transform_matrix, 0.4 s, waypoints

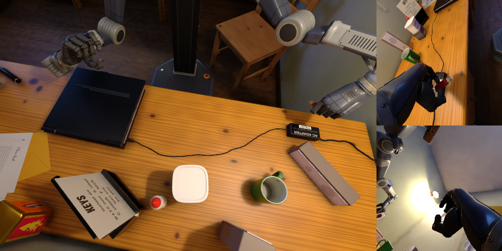R 500 -169 224, 37 93 1, -39 15 91, 10, tips 17 29 106, 18 64 108, 6 43 74, -10 40 66, -22 39 60. L 496 561 97, -6 9 -99, -56 82 10, 6, tips 18 -32 107, 18 -60 108, 7 -45 63, -10 -43 56, -22 -41 51. Base. Camera 853 127 631, -39 -3 -92, -14 99 3
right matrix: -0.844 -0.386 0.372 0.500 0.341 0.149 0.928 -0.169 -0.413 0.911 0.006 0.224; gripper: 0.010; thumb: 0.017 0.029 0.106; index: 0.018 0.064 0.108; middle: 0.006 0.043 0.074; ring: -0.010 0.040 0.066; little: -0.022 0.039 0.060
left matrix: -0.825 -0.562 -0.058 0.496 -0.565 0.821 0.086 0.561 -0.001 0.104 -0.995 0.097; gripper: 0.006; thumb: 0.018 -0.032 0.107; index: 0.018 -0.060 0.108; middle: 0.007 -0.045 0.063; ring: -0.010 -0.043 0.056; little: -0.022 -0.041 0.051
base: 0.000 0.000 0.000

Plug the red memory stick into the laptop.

right matrix: -0.845 -0.384 0.372 0.501 0.340 0.151 0.928 -0.165 -0.413 0.911 0.004 0.224; index: 0.018 0.065 0.108; middle: 0.006 0.044 0.074; little: -0.021 0.039 0.060
left matrix: -0.825 -0.561 -0.061 0.498 -0.564 0.821 0.082 0.564 0.004 0.103 -0.995 0.094; gripper: 0.000; thumb: 0.019 -0.040 0.102; index: 0.020 -0.049 0.102; ring: -0.011 -0.042 0.056
base: 0.000 0.000 0.001
